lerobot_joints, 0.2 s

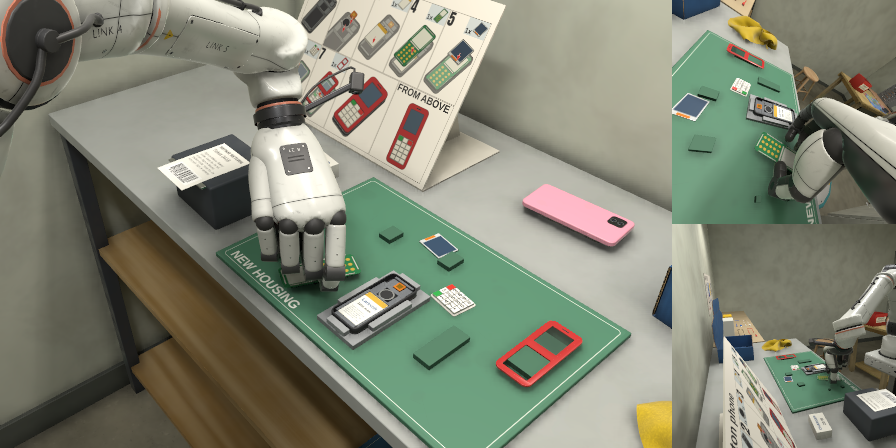R joints -16 37 81 -61 113 108, 605 48 19, -1 -1 -100, -54 -84 1, 25, tips 24 34 155, 23 99 157, 9 62 105, -14 57 94, -31 56 84. Torso joints 386. Camera 104 -418 602, 61 53 -60, 65 -76 -1
{"j1.pos": -16.1, "j2.pos": 36.8, "j3.pos": 80.9, "j4.pos": -60.6, "j5.pos": 112.7, "j6.pos": 107.7, "grip.pos": 19, "thumb_x.pos": 23.6, "thumb_y.pos": 34.0, "thumb_z.pos": 154.8, "index_x.pos": 23.4, "index_y.pos": 99.2, "index_z.pos": 156.9, "middle_x.pos": 9.0, "middle_y.pos": 62.1, "middle_z.pos": 105.0, "ring_x.pos": -13.9, "ring_y.pos": 57.1, "ring_z.pos": 93.8, "little_x.pos": -30.5, "little_y.pos": 55.6, "little_z.pos": 84.0, "t1.pos": 385.5}

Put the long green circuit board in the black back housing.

{"j1.pos": -16.1, "j2.pos": 37.3, "j3.pos": 81.0, "j4.pos": -60.2, "j5.pos": 112.0, "j6.pos": 108.2, "grip.pos": 19, "thumb_x.pos": 23.2, "thumb_y.pos": 34.4, "thumb_z.pos": 154.8, "index_x.pos": 23.1, "index_y.pos": 99.2, "index_z.pos": 156.8, "middle_x.pos": 9.0, "middle_y.pos": 62.1, "middle_z.pos": 105.1, "ring_x.pos": -13.9, "ring_y.pos": 57.2, "ring_z.pos": 92.9, "little_x.pos": -29.9, "little_y.pos": 55.7, "little_z.pos": 83.5, "t1.pos": 385.5}
